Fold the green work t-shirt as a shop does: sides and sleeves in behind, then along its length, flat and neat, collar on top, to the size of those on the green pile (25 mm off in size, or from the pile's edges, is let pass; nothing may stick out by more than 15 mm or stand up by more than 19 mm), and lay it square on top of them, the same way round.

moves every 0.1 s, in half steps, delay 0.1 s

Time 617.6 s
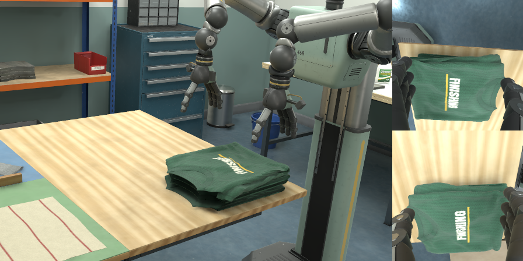C519 R513626684499600499576501565124t500428646i523571647m500569647r477570647e518525754 L567626617499600500421500439125t500573645i523430647m500429647r477430647e638529608

R490510490493478501500t500509500i500491500m500496500r500495500 L486508494499520510500t500490500i500509500m500509500r500509500
R489512486490476501500i500496500m500496500r500496500 L483510494499524510500t500498501i500501500m500501500r500501500
R486516483487472504500t500499500i500497500m500497500r500496500 L482514493500528511500t500505500i500499500m500499500r500499500
R485516484487470504500t500499499 L480518491500532514500t500503500i500502500m500502500r500502500
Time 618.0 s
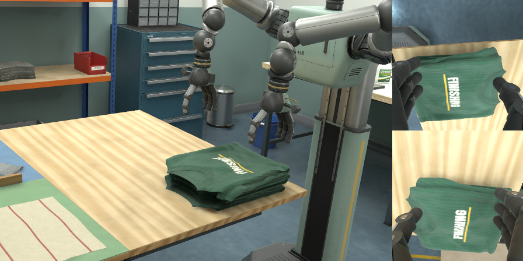C519 R511629680499600493566506575105t500439646i523559647m500561647r477562647e517527755 L563628616493600500413494452104t500562646i523440647m500440647r477440647e638531607

R485518484486466503500t500501499 L479520490499534516500t500497499e510528487
R487520484486464503500t500501500 L479518490499534516500t500494499e509534486
R487522484484464504500t500507501i500496500m500495500r500496500e484530513 L480520491499534516500t500495500i500501500m500501500r500501500
R486520486484466504500t500502500i500500499m500499500r500500499e483534514 L482522490499534516500t500488502i500505501m500505501r500505501
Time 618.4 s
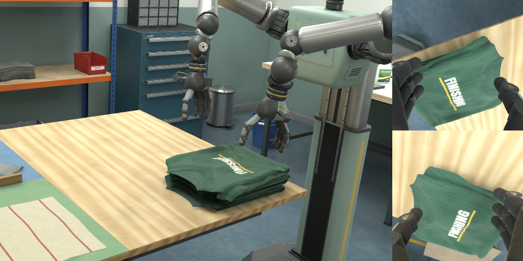C519 R508633676499599483544516588102t500439645i523558647m500559647r477558647e515530757 L558633613483599503404485475103t500563645i523441647m500442647r477441647e641536604

R486522489486466503500t500506500i500498500m500497500r500497500 L483522491499534516500t500499500i500500499m500500499r500501500
R486522486486466503500t500499499i500502500m500502500r500502500 L483520491499534516500t500497500i500502500m500502500r500502500
R489524486484466504500e486536508 L484522493500536514500t500492500i500505500m500505500r500505500
R490524487486464506500e486540511 L484524493500536514500t500502499i500499500m500499500r500498499e504534490
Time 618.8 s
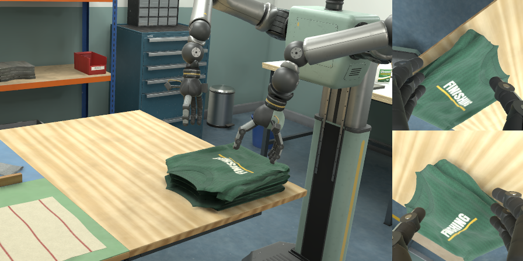C519 R504638672503596473519526595096t500443646i523556647m500556647r477556647e512536760 L554638611474596508404473501096t500557646i523443647m500443647r477444647e643540603

R490526490484464504500 L484524493499536516500e504540490
R490524490486464503500 L487526493499534516500
R490522490486464503500 L489524494499534516500r500498500
R492526491484464504500e490544504 L490526496499536516500m500499500
